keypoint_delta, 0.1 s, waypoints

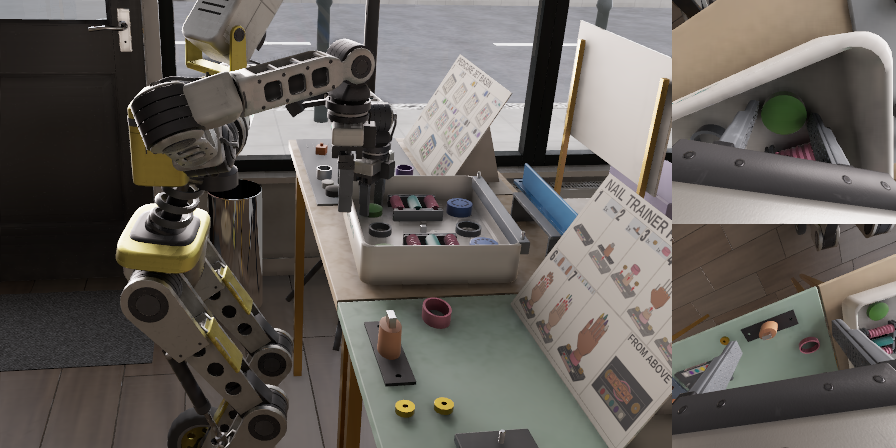R 31 475 1172, 0 100 0, 0 0 100, 110. L 106 696 1629, 0 100 0, 49 0 87, 60. Base. Camera 740, 2 42 91, 100 -4 0

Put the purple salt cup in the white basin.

R501500500 L500494501502500503498499496 B500500500
